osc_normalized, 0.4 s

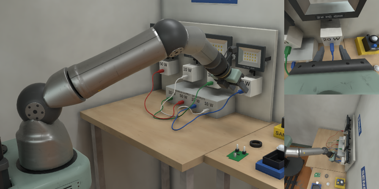R 820 -43 152, 74 -2 -67, 1 -100 3, 50. Base. Camera -291 -888 573, 57 76 -30, 79 -61 -4

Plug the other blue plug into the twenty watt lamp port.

[-0.396, -0.020, 0.094, 0.000, 0.000, 0.000, -0.27, 0.000, 0.000, 0.000]
